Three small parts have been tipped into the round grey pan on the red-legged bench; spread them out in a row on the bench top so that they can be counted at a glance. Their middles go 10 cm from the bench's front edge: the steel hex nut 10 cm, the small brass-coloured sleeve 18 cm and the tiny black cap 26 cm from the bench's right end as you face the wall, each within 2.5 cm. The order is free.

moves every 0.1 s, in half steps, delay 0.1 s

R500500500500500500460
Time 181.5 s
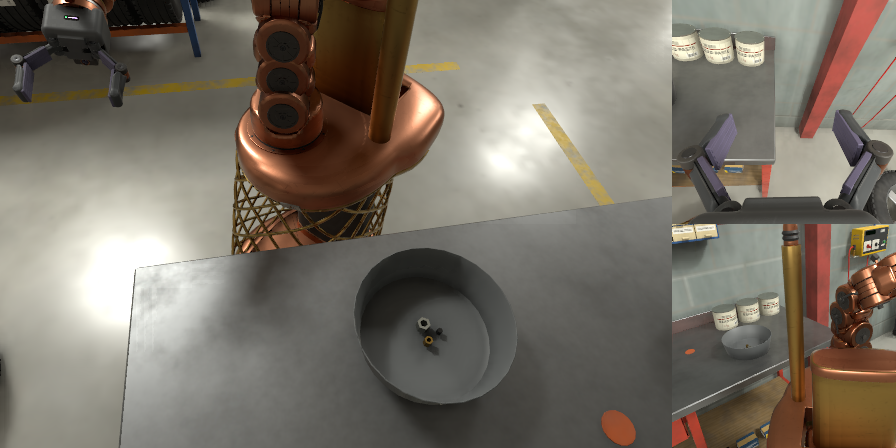C555 R416593368509529405402485486096e444551472

R511500487504500502460
R531502467512500501460
R551504447518500500460
R562508438522500502460
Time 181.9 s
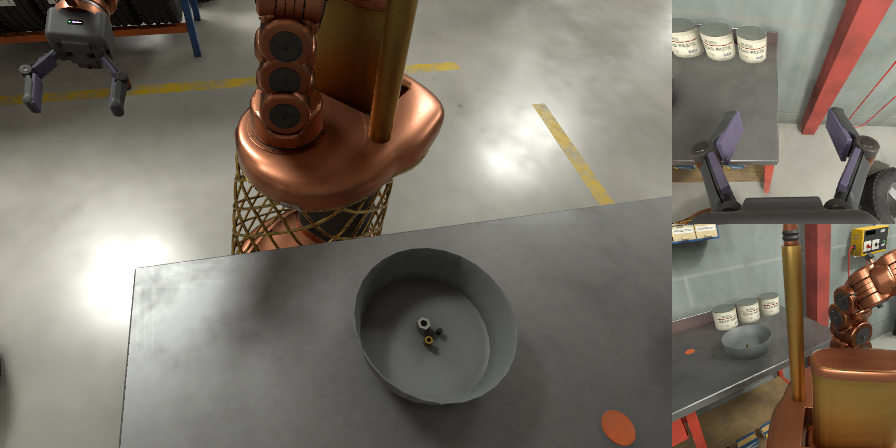C555 R422593362509536407402485485076e447546466

R564508438520502502460
R565508442516502500460
R559510446514502499468
R560512450514500501500
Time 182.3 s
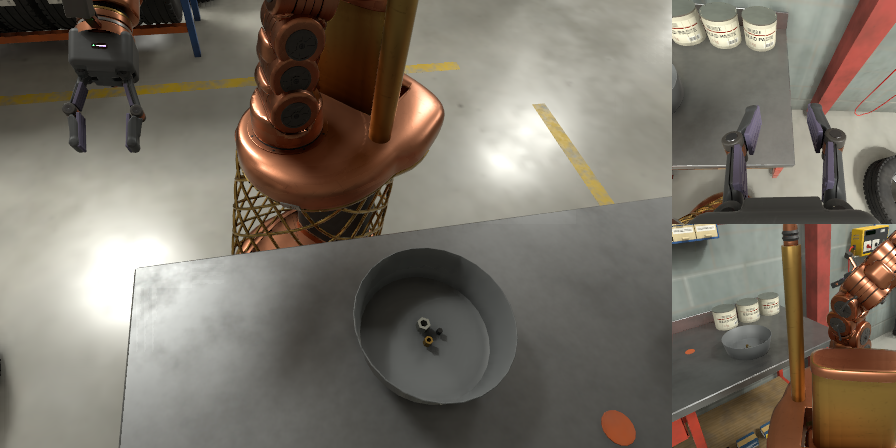C555 R435595349509548413402487483040e453538453

R558514454514500501500
R560516454514500501500
R558516456514502501500
R560516456514502499500
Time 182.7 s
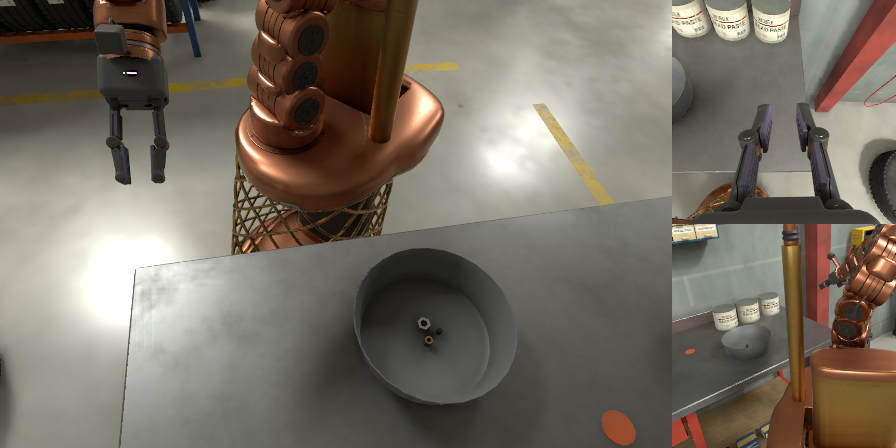C555 R445598341508556418402488482026e457534444

R560518458514502499500
R564520458514502501500
R566522457514502501500
R570526457514500499500
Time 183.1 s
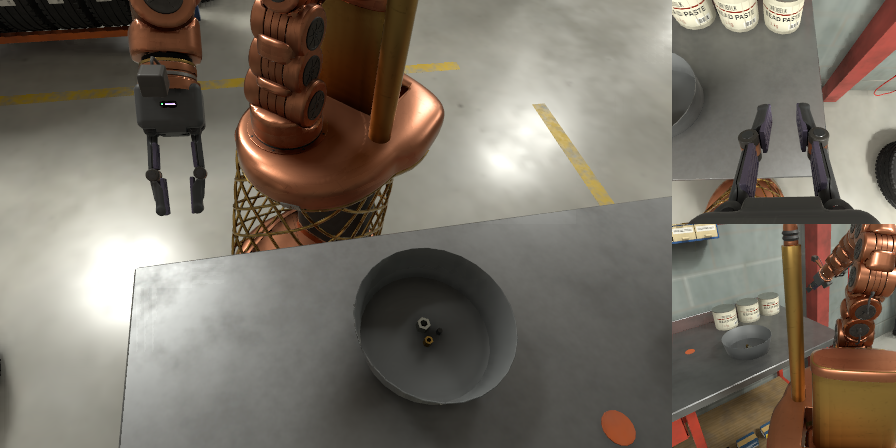C555 R460602331508566425402490482026e470528427

R578532456516500498500
R586536458518502500500
R592540457518502500500
R594542459518500498500
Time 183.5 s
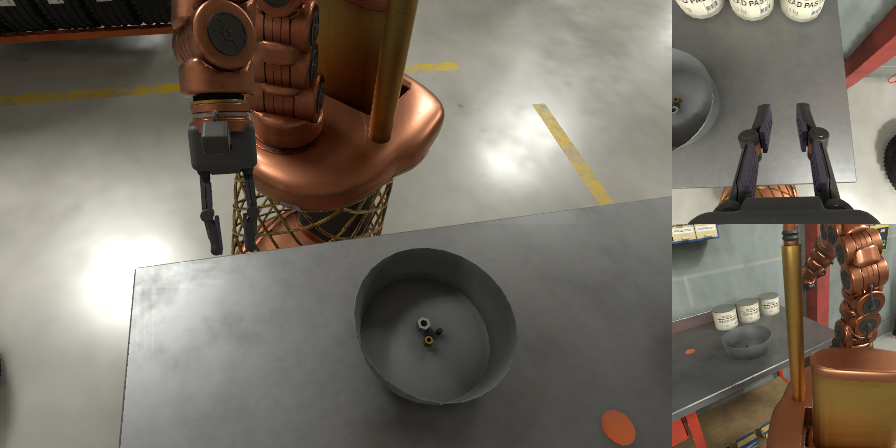C555 R478609322507575434402493482026e489530412

R595546463516500498500
R596550471516500498500
R594554473516500498500
R594554475516500498500
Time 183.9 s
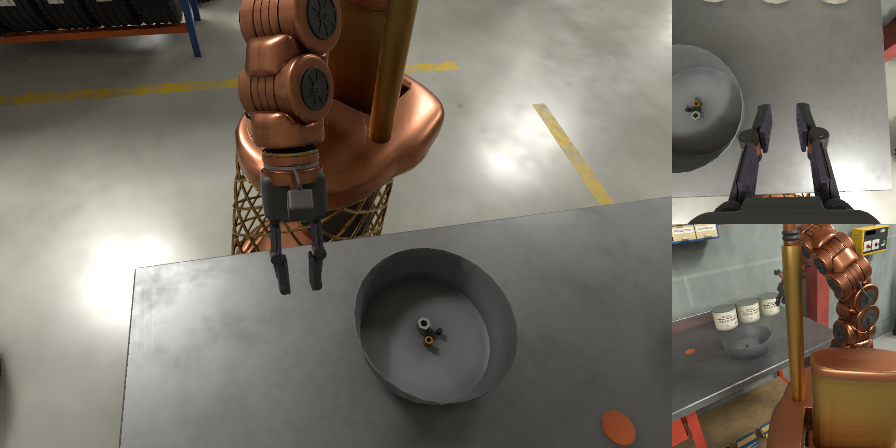C555 R495617315507581442402495481026e504535403

R595558483516502498500e569542461
R593560487516502498500e551532461
R592560491514500497500e536524460
R590566495514500497500e534526461
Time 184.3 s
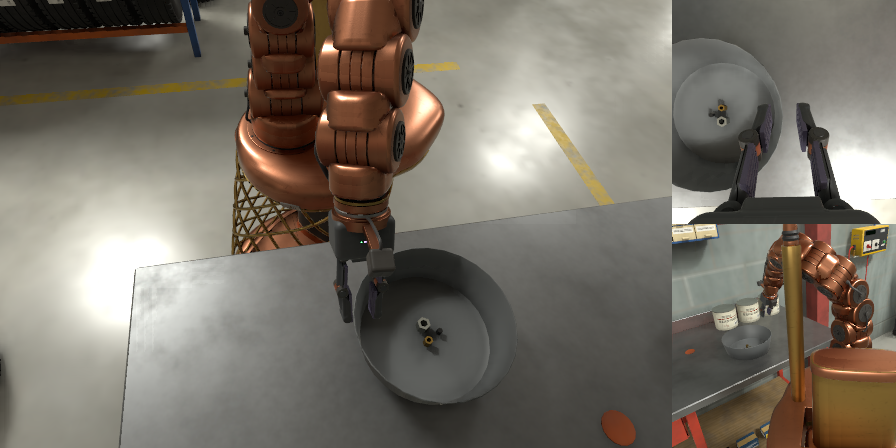C555 R515629312506588452402497482026e519544395

R588566500512500497500e537528464
R587570502510500499500e541534468
R579568506510500499500
R569568509510500497500
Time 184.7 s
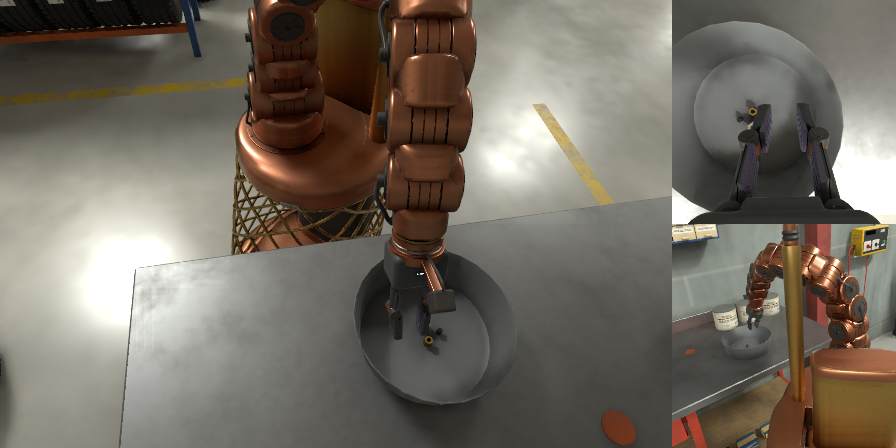C555 R535645312505592461402498483026e531553386

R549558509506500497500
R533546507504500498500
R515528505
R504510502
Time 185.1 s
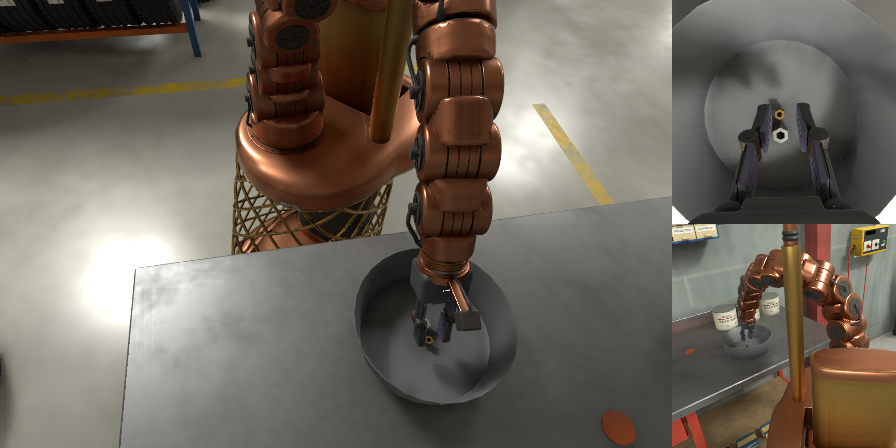C555 R543655313506593464401500483026e537559384

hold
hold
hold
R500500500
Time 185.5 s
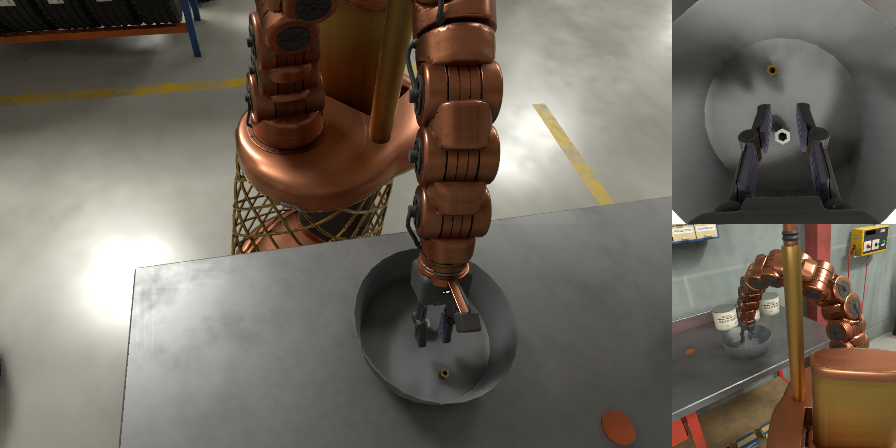C555 R543655313507593464401500483026e536559383

R500500500500500500497
R503500494496492500500
R506498483492478499500
R508498479488468497500
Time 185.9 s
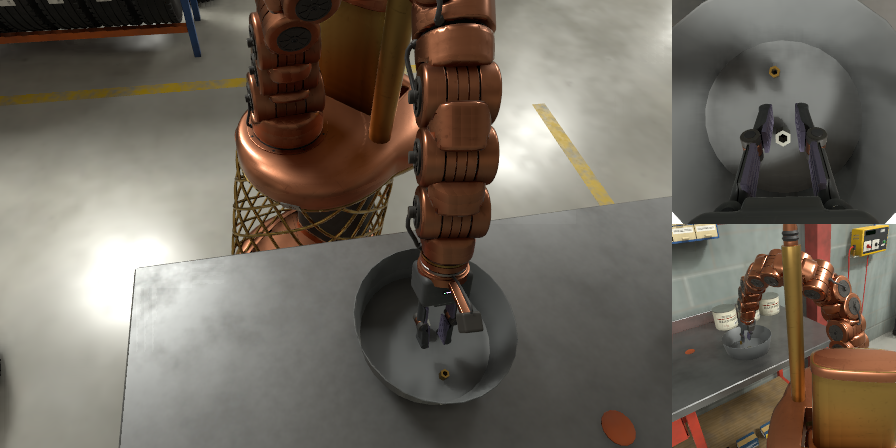C555 R544655312509592462403500476023e535558382

R508498479485466495500
R506500483485466493500
R505502485487466493500
R507502485487466493500
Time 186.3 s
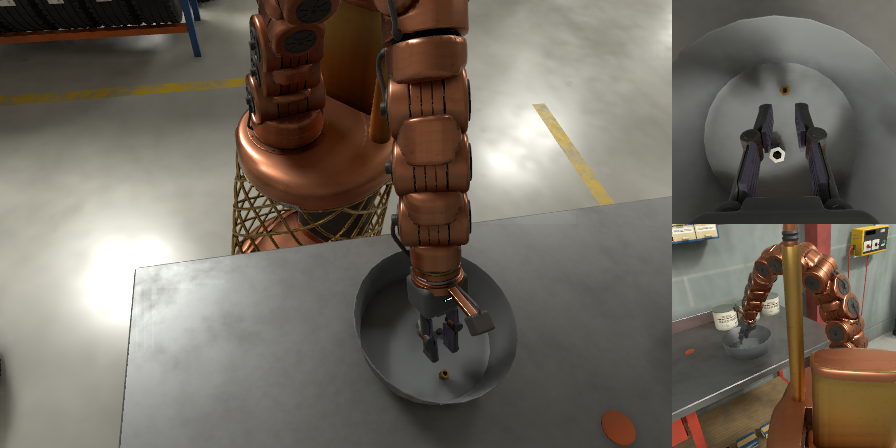C555 R545654308523587458412501453023e521553372

R506502483485466493500
R505504485487466491500
R505504485489466491500
R504506483489466489500
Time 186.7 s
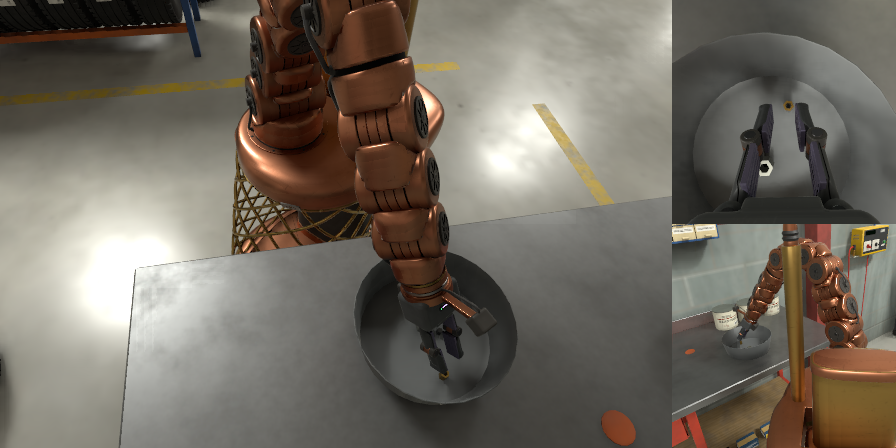C555 R547655304537583457424500435023e506555364

R504510483489466489500
R503520486493472491500
R501530492495482492500
R498532498
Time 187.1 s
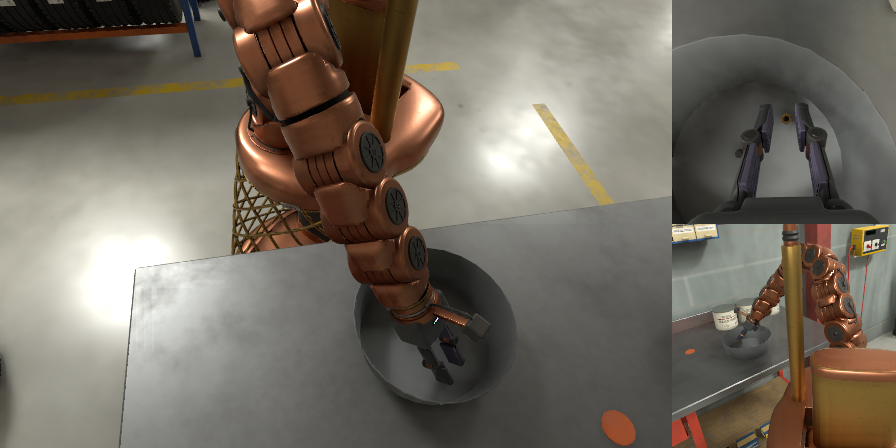C555 R548659301551577462441500419023e487565353

R498526500
R500516500
hold
hold
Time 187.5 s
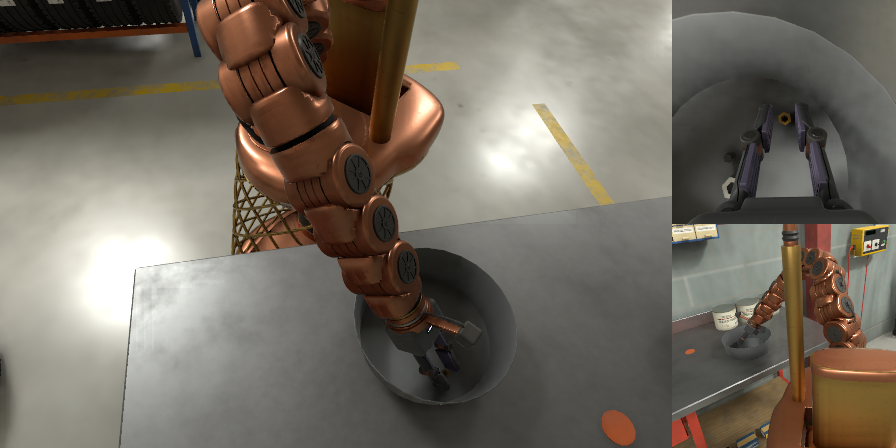C555 R548663301552576462441500419023e485569352

hold
hold
R500500500500500500486
hold
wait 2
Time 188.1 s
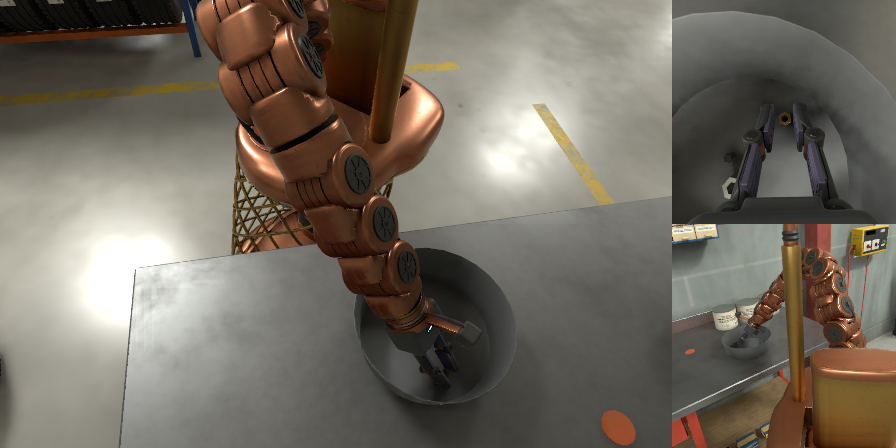C555 R548663301552576462441500419016e485569352

R498496502
R500478502
R500458500
R500444500
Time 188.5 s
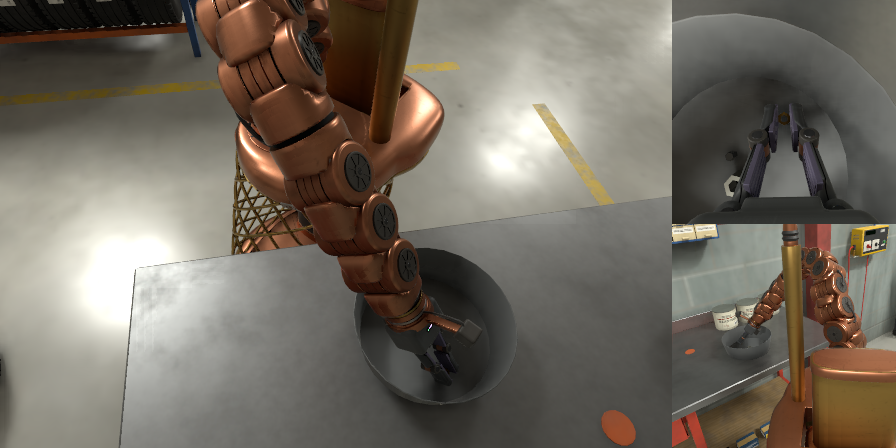C555 R548661301552576462441500419012e486568353

R496438498500502500500
R494442501500502500500
R492454501500502500500
R494476499500502500500
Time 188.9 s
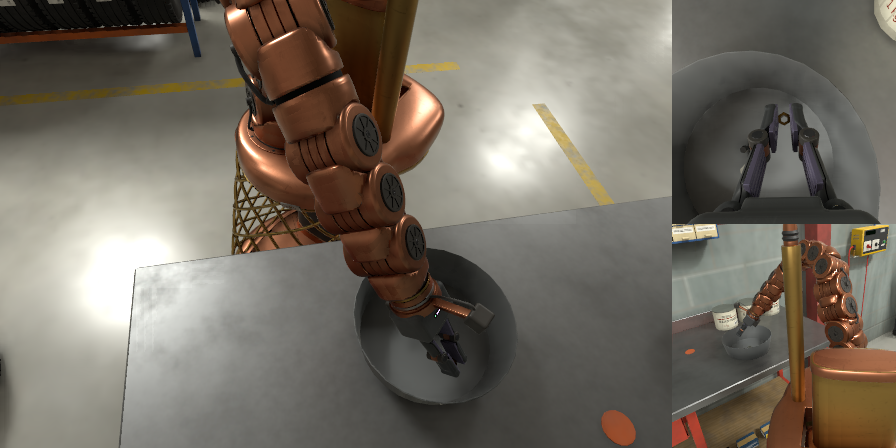C555 R547648302552576461440500420012e488556359

hold
hold
hold
R498496502
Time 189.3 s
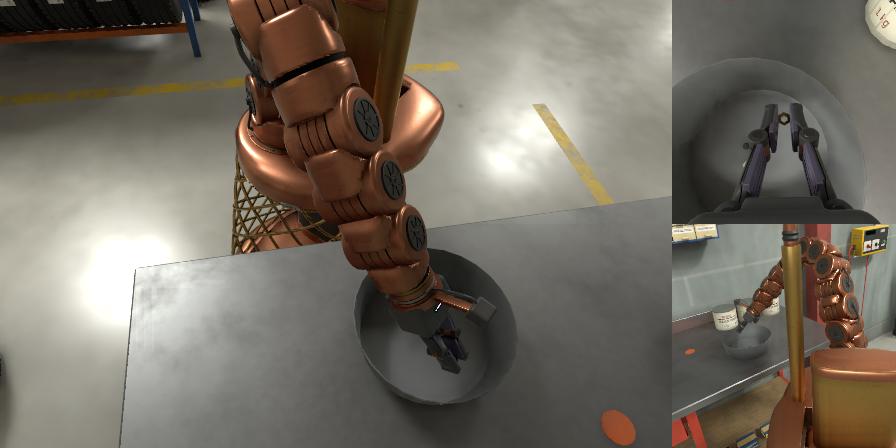C555 R546646301551576461440500420012e488555360

R488476503500502500500
R472454505
R445444509500504500500
R419448516500506500500
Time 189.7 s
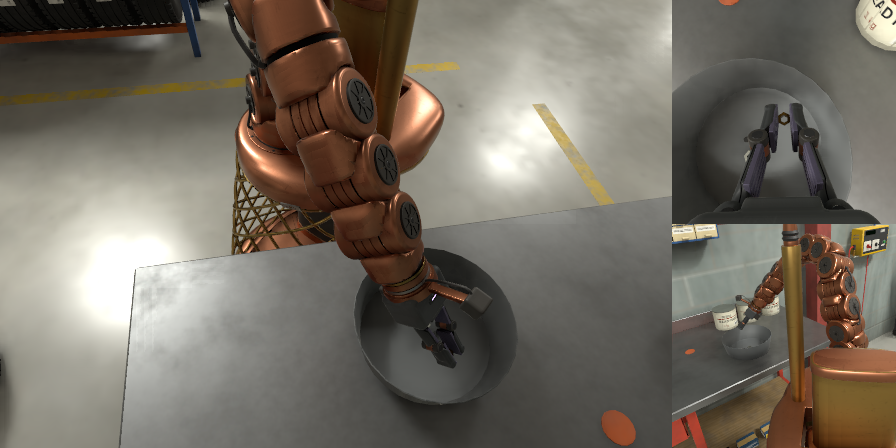C555 R541639303551576460438500421012e485549365

R397470520500508500500
R390498523502508500500
R390518527502508500500
R392528528502508502500
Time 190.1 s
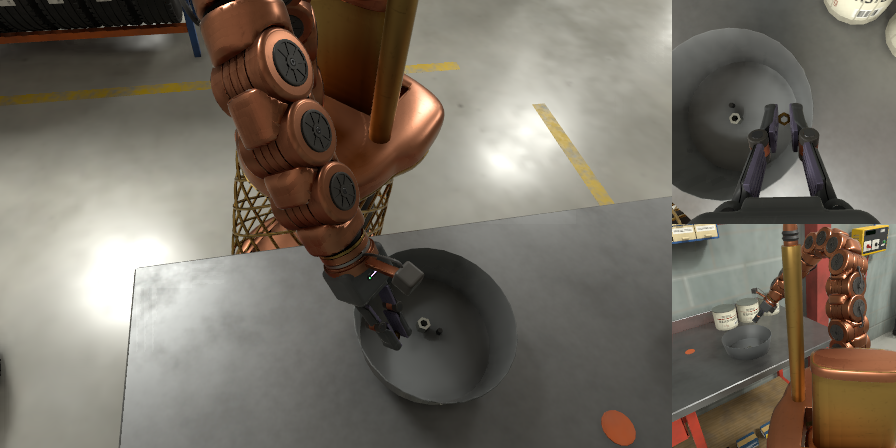C555 R521636307549576457434500425012e473546372

R394538530502508502500
R395544534502508502500
R397544536502508502500
R401546540502508502500
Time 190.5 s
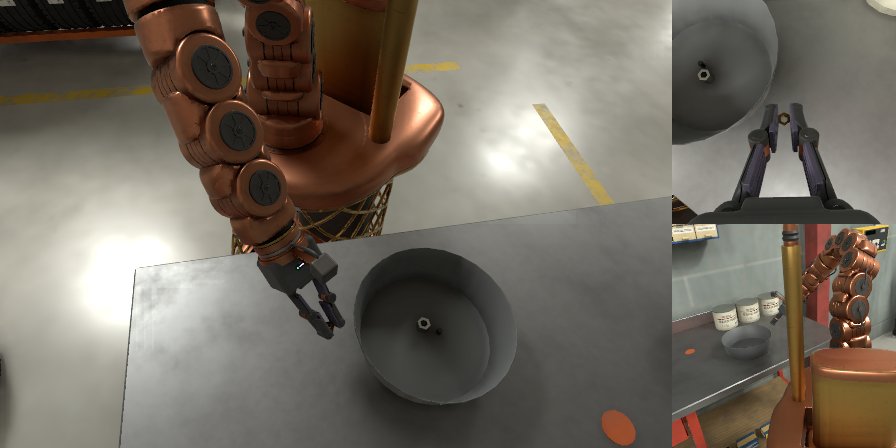C555 R497644314546575453429500429012e449553380

R404548541502508502500
R404546541502508502500
R414544544504506502500
R426540545504506502500
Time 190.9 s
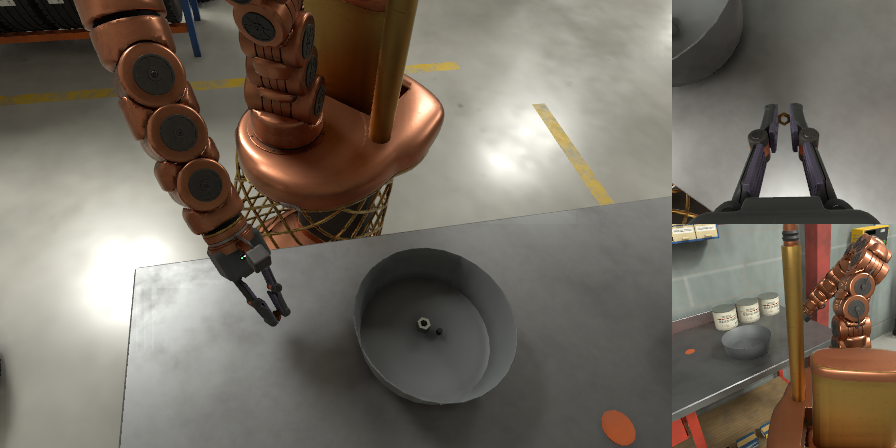C555 R480653321544575451426500433012e436559387

R436534542
R445528537502502502500
R459526532502502502500
R472528525
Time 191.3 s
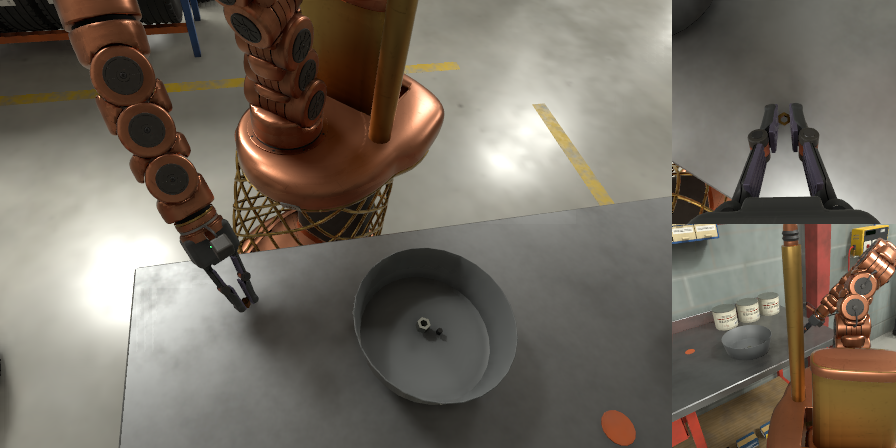C555 R466660330542576450424500436012e423566397

R487526515
R497522508
R500512504
hold
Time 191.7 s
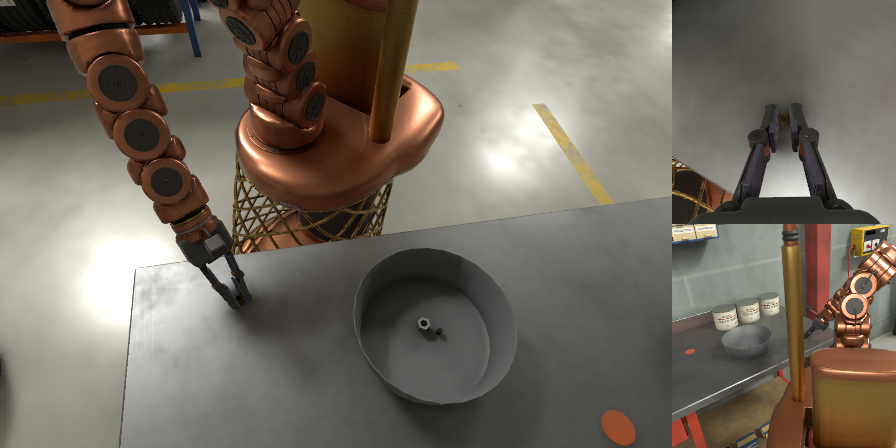C555 R464664332542576451424500436012e420569397

R500502500
hold
hold
R500502500500502500521
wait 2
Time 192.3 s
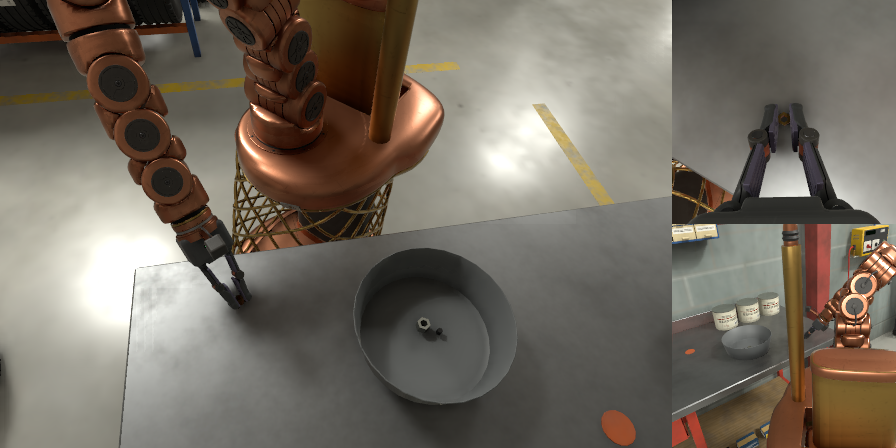C555 R464664333542576450423500436013e420570397

hold
hold
hold
R500488500
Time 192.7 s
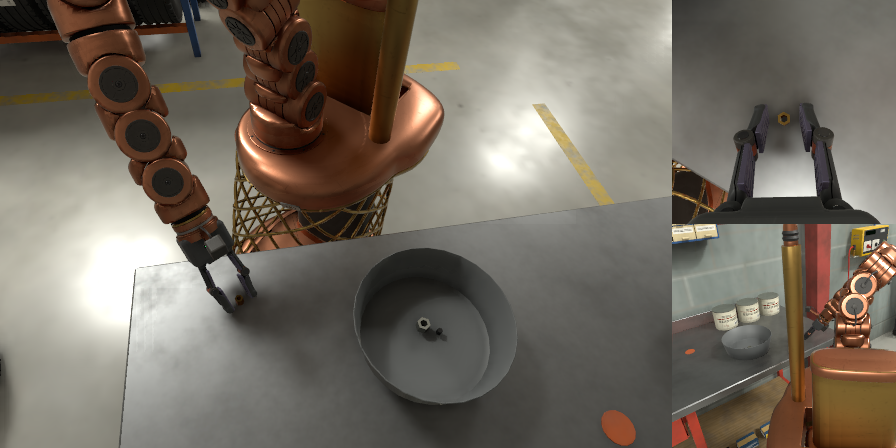C555 R464665333541576450423500436033e420570397

R500464500500498500500
R518444496500496500500e533452509
R550440493502492500500e552446497
R577442489502488502500e567446482
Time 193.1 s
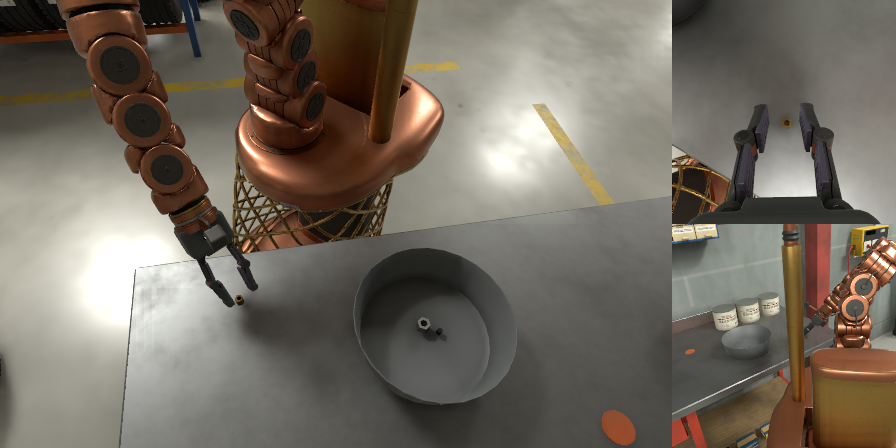C555 R469655332542577452425500434033e427560398

R591448487502484502500
R597456485502482502500
R599462484500482502500
R601466482500482502500
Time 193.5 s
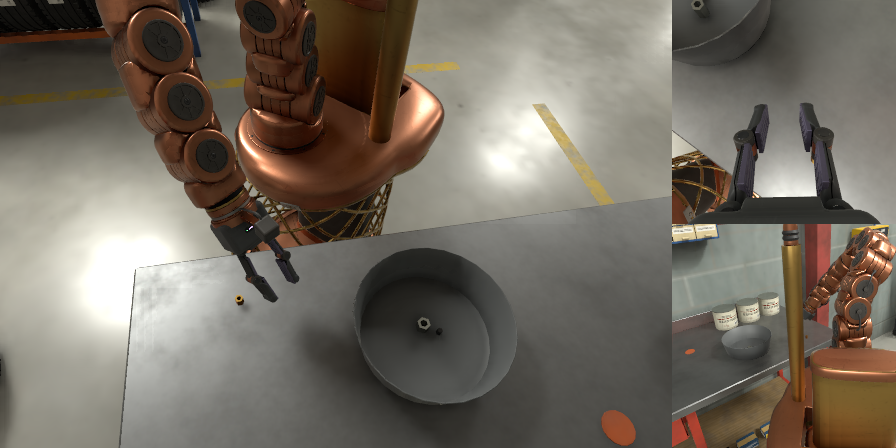C555 R488645329546579459433500426033e443550392

R603470484502480502500
R605474486502478502500
R605480486502478502500
R605488484500480500500
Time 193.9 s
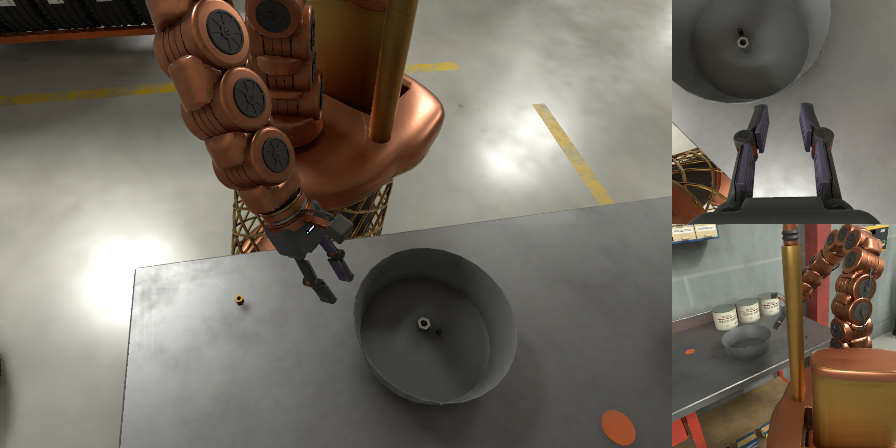C555 R507640326548581467443500417033e456545386

R607498486500480500500
R605510486502480502500
R601524484500482502500
R589544487500484500500
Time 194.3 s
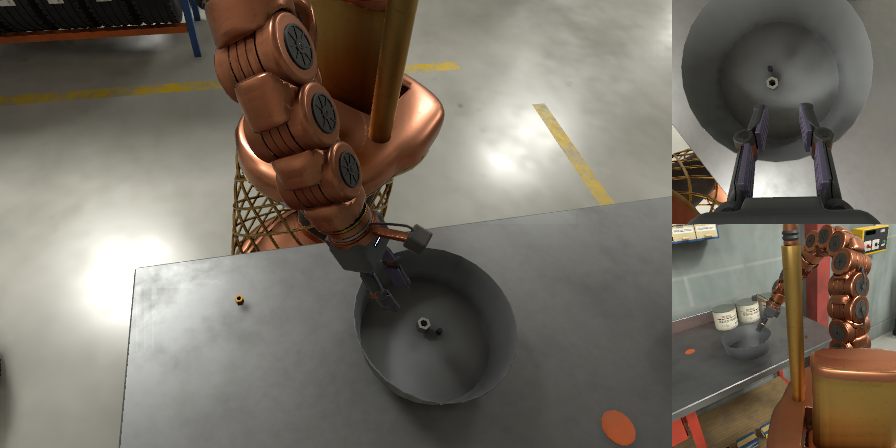C555 R531641322551583476457500410033e478545373

R567564492500486500500
R544568494500488500500
R522560498498492500500
R508542497498496500500
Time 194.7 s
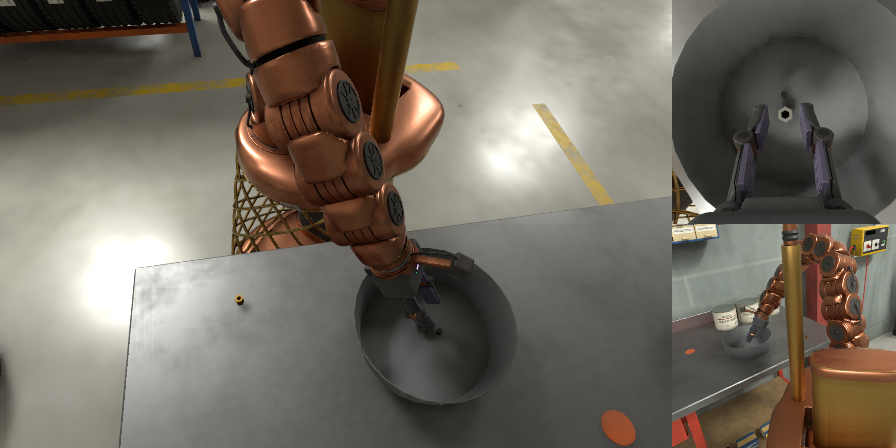C555 R542653321552584481465501406033e484553364

R502518498
hold
hold
R500514500
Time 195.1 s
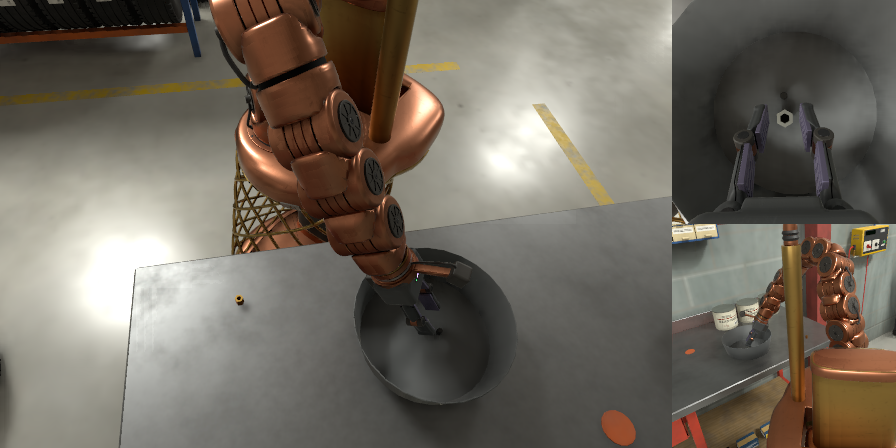C555 R542656321552583481466500406033e484557361

R500526500
R500528500
R500524500
R498518500
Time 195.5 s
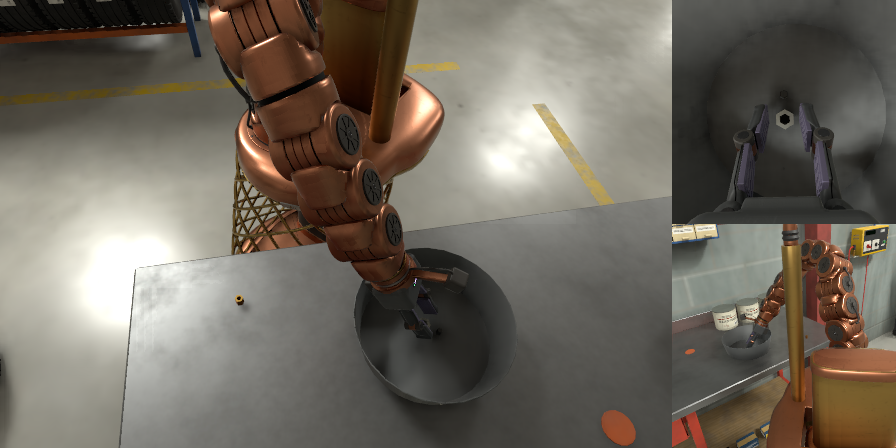C555 R542661321552583481466500406033e483561358

R498514500
hold
R500502500
hold
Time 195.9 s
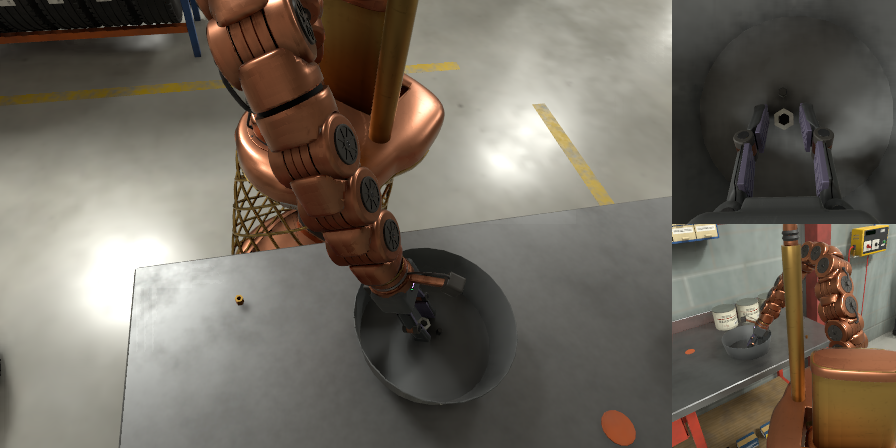C555 R542663321552583481466500406033e483562357

hold
R500500500500500500483
hold
hold
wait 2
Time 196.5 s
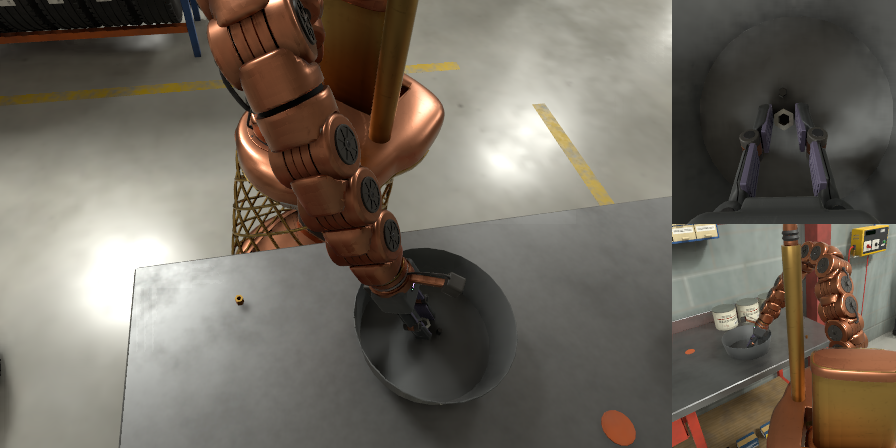C555 R542663321552583481466500406020e483562357

hold
R500488500
R500468500
R500446500
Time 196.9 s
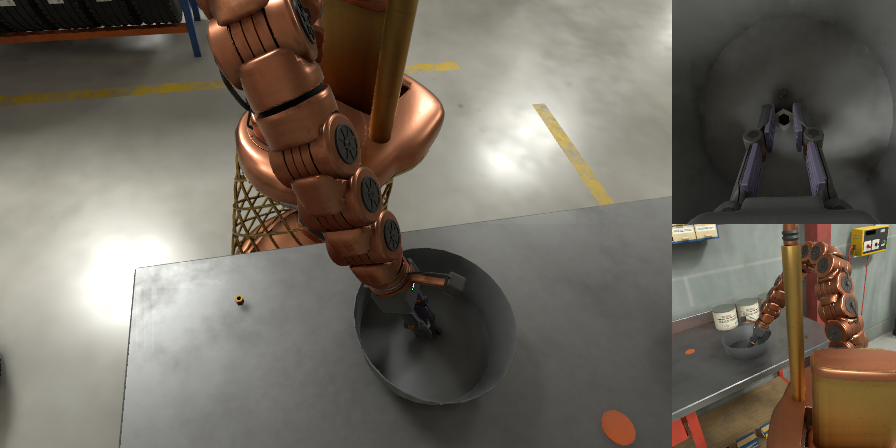C555 R542662321552583481466500406018e484560359

R500432500500502500500
R498432500500504500500
R496442498500506500500e501462532
R496462496500506500500e496476520
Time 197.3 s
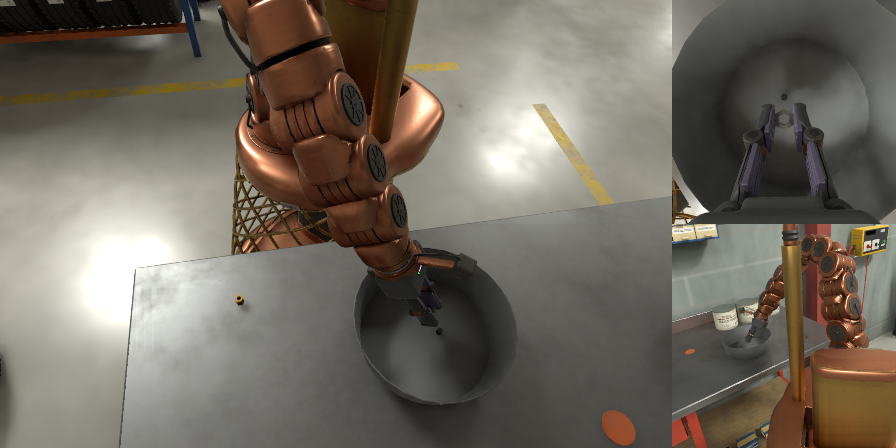C555 R542648321551583480464499407018e485550367

Re499490508
R498498502
hold
hold
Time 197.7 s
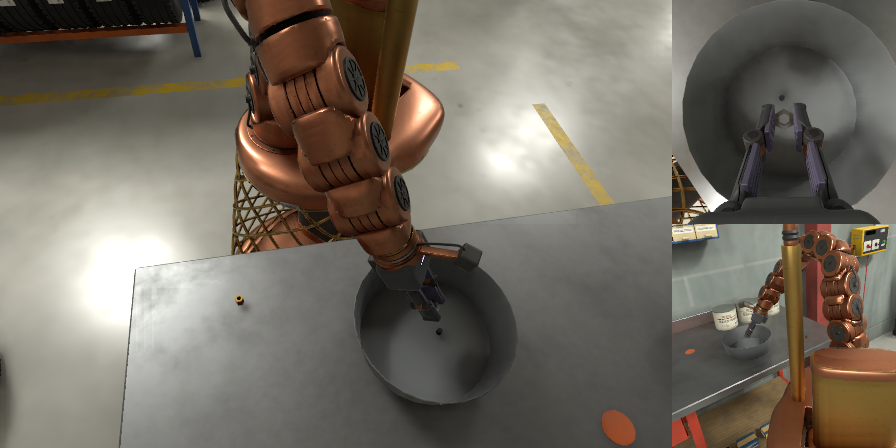C555 R541645321551584479462499408018e485549368

R490478497500506500500
R473456495500512500500
R443450491500518500500
R416462488500524500500
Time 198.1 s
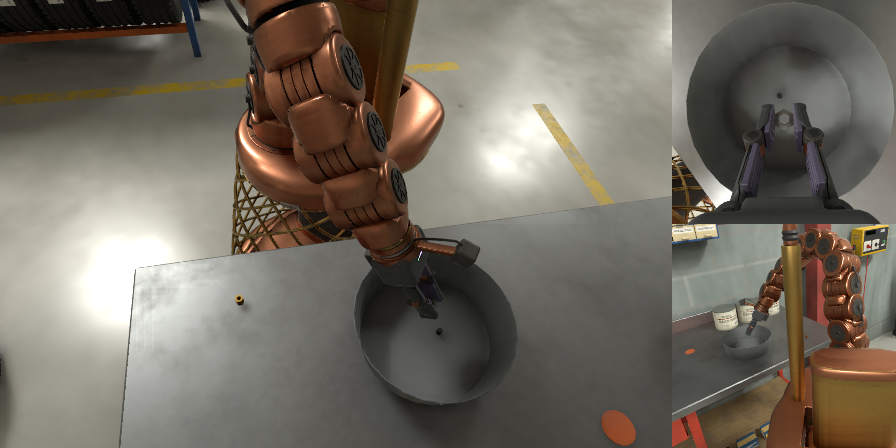C555 R538639320550583476457500410018e483544373

R398484488500528500500
R392504488500530500500
R388518489500532500500
R389526495502534502500
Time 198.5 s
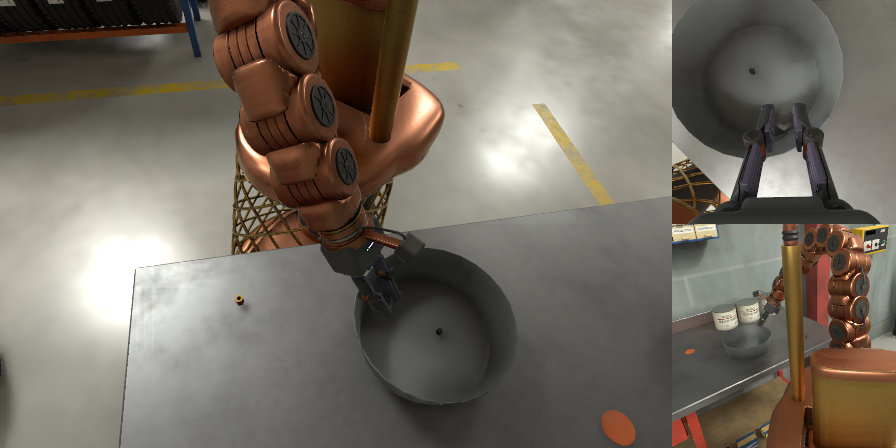C555 R520637318545583467442500419018e474542378

R391534498502536502500
R391536498500536502500
R392538504500536502500
R394538508502536504500
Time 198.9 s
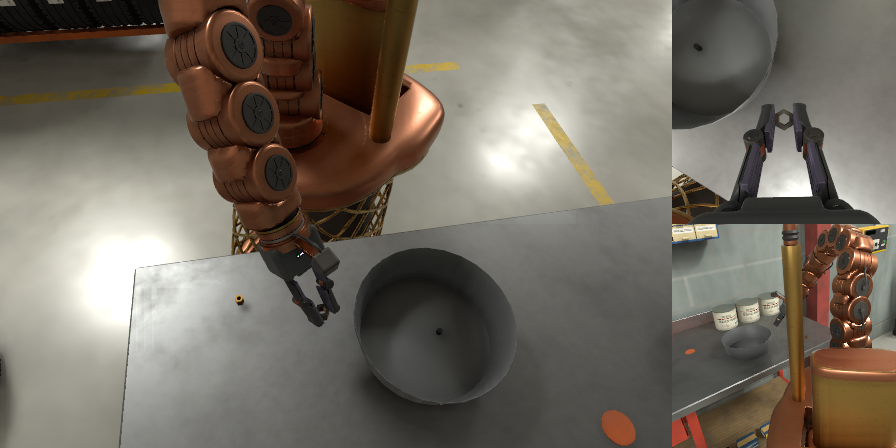C555 R494644317536583457422501438018e458546382

R395538512502534504500
R393538512500534502500
R395538518500532502500
R402534521502530502500
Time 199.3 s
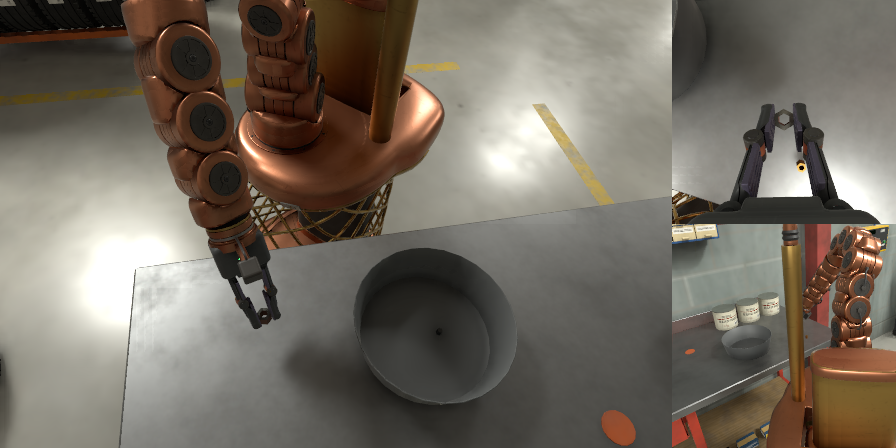C555 R472652320524583450409501458018e445552386

R408530523502526504500
R416526524500522502500
R428524523500518502500
R440522522502514502500
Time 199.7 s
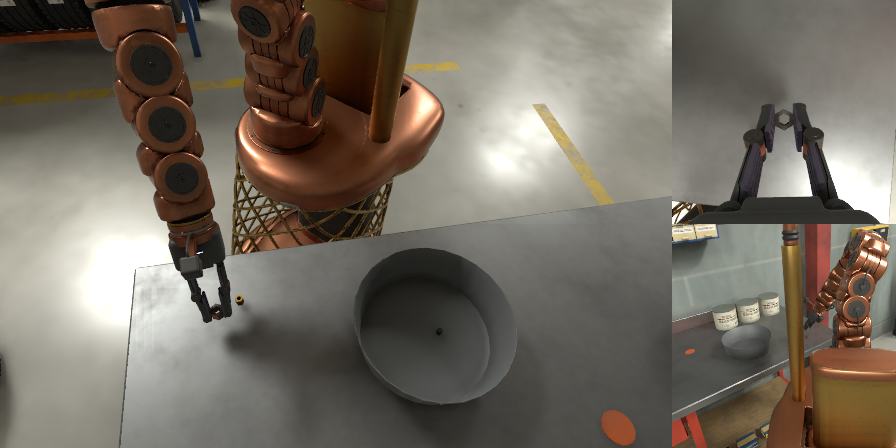C555 R456657324516583446404501473018e437555390

R456524520502510502500
R467524517502508502500
R481522512502506502500
R492518505
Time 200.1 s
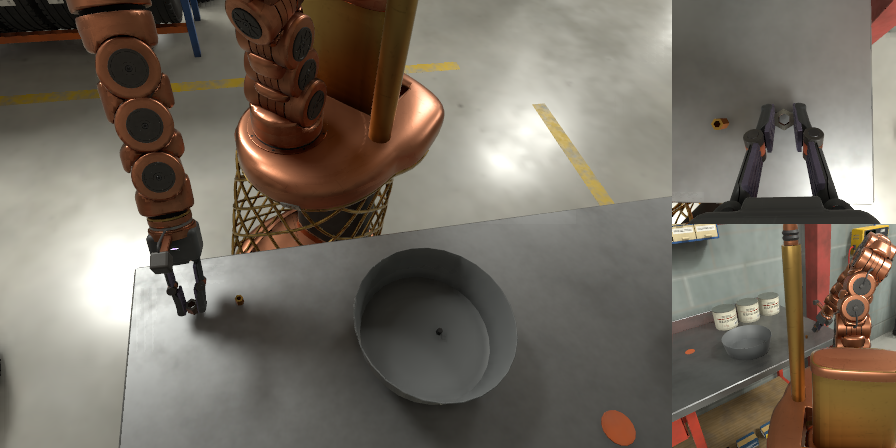C555 R445663328511583446402501481018e429560394

R498512502500502500500
R500504500
hold
hold
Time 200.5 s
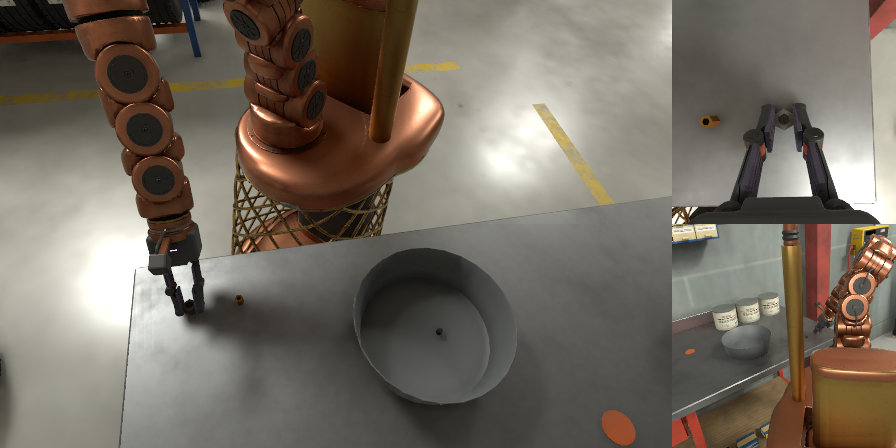C555 R445664329510583446402500482018e428561394

R500504500500500500509
hold
hold
hold
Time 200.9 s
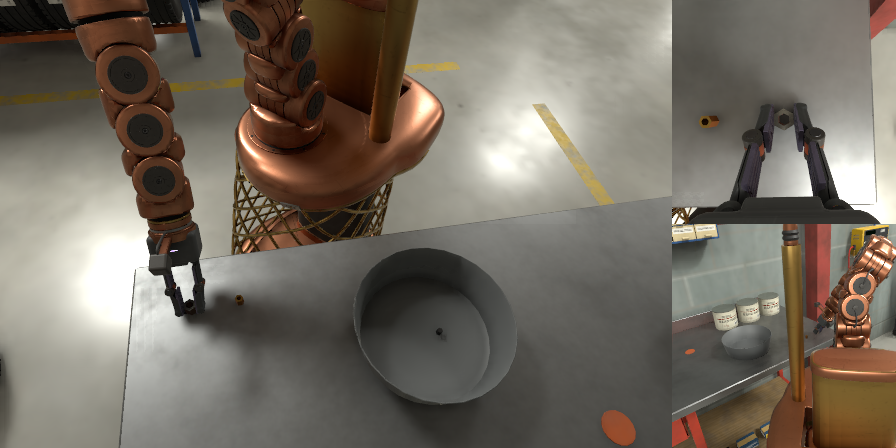C555 R445665329510583446402500482026e428562394

hold
hold
R500488500
R500464500
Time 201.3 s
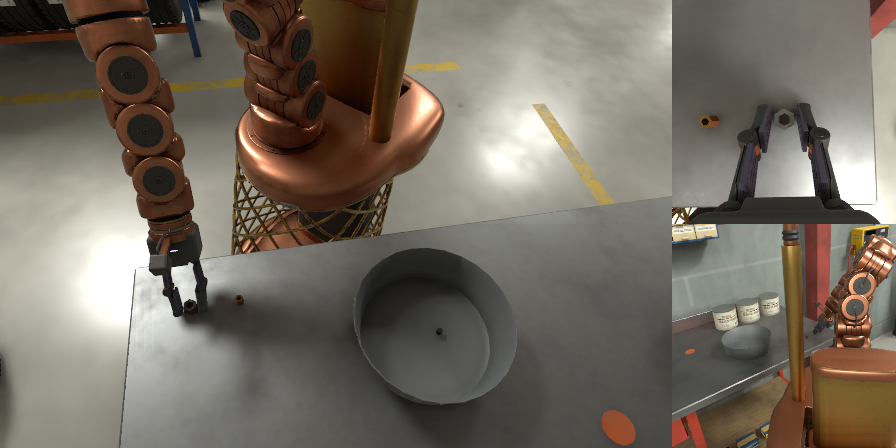C555 R445665329510583446402500482028e428562394

R518446498500496500500
R552442493498490500500
R584450492500482498500
R598456491498478498500
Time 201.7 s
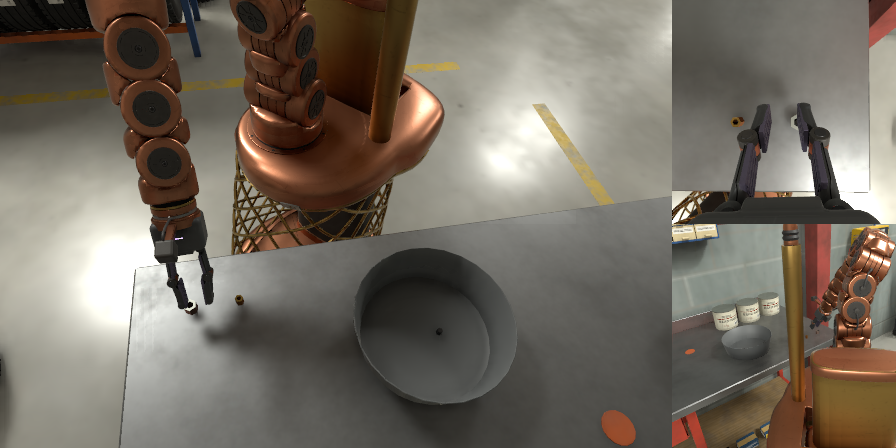C555 R452654328512583446402500478028e436553396

R602462490498476498500
R606468490498474498500
R608470490498472498500
R606472490496470496500
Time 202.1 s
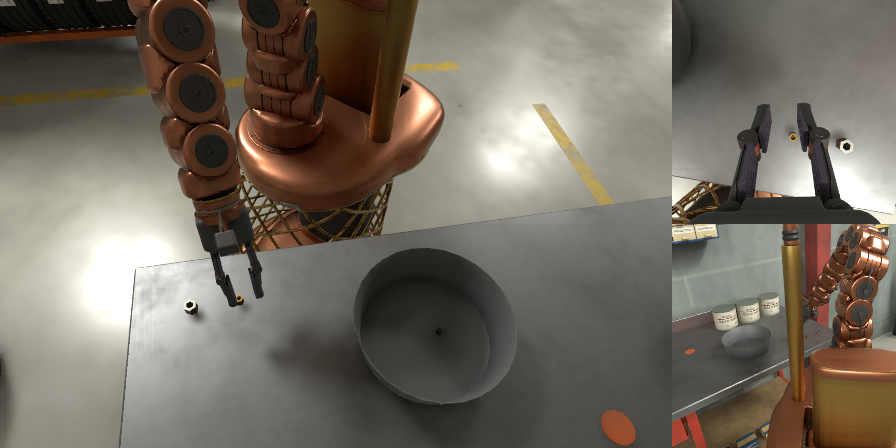C555 R476645326523583448409500460028e453545393

R608474490496470496500
R608478490496468496500e528498481
R609480489498468496500e528500475
R608484490497468494500e527504469
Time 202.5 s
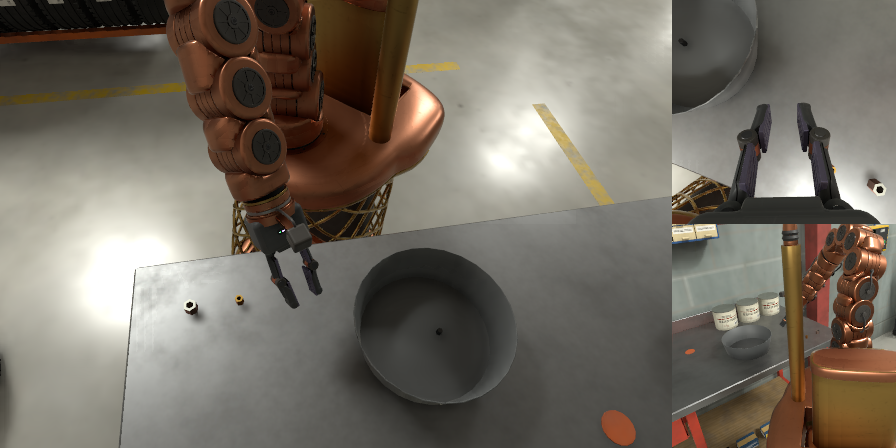C555 R498640324534581453419500441028e462543390

R609488489495468494500e531506463
R609492489496468496500e532510459
R609498489498470496500e536514454
R609504489497470494500
